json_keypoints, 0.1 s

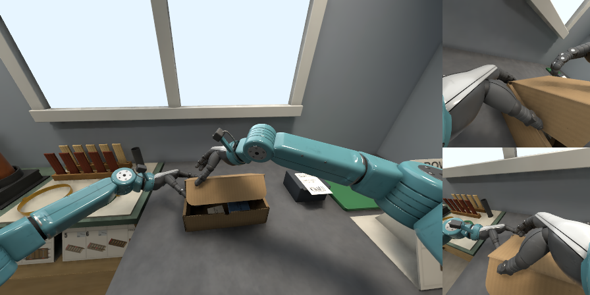R 586 70 968, -17 70 -70, 98 11 -13, 81, tips 16 -5 124, 21 92 126, 4 91 125. L 631 112 865, -26 -90 -36, -96 23 14, 96, tips 27 14 123, 21 -105 124, 4 -106 125. Base. Head 0 29. Camera 215 0 1258, 88 0 -48, 0 -100 0
{"right": {"points": [606.4, -14.1, 1051.2, 535.7, 63.8, 974.3, 635.4, 75.4, 961.0], "thumb": [16.3, -4.8, 123.7], "index": [21.3, 91.6, 125.9], "middle": [3.8, 91.4, 125.4]}, "left": {"points": [662.2, 219.2, 908.1, 574.8, 124.8, 873.2, 686.7, 98.5, 857.2], "thumb": [26.7, 13.9, 122.5], "index": [21.0, -105.3, 124.4], "middle": [4.3, -105.6, 125.0]}, "base": [0.0, 0.0, 0.000], "head": [0.002, 0.499]}

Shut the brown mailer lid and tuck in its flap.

{"right": {"points": [593.9, -16.3, 1018.4, 536.3, 62.5, 935.3, 625.8, 72.9, 932.0], "thumb": [11.4, 3.8, 124.3], "index": [21.3, 91.8, 125.9], "middle": [3.8, 91.6, 125.4]}, "left": {"points": [659.7, 218.5, 897.3, 576.8, 124.0, 858.2, 681.7, 98.9, 846.8], "thumb": [-1.3, 8.9, 121.5], "index": [20.9, -105.3, 124.5], "middle": [4.4, -105.8, 125.9]}, "base": [0.1, 0.0, 0.000]}
